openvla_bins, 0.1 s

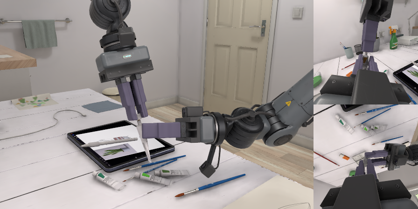R -39 16 576, 25 97 5, 87 -24 42, 12. L -20 51 581, -97 1 -23, -23 7 97, 20. Base. Camera 363, 0 -96 -29

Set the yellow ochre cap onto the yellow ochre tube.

128 129 128 128 128 128 24 128 128 128 128 128 128 49 128 128 128
